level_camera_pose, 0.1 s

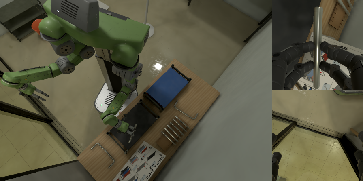R -684 1064 360, 0 100 0, 92 0 -39, 126, tips 18 -74 147, 18 74 147, -18 74 147, -18 -74 147. L 8 1160 97, 63 71 -32, 69 -70 -19, 6, tips 18 10 146, 18 -12 146, -18 -12 146, -18 10 145. Base. Camera 1303, 3 94 35, 100 -3 0
R329766340500600500592500461126t500500500i500500500m500500500r500500500 L502790274563571468569430481006t500500500i500500500m500500500r500500500 B500500500

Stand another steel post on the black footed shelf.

L497791274565566463558425469000t500483491i500525487m500525488r500477488
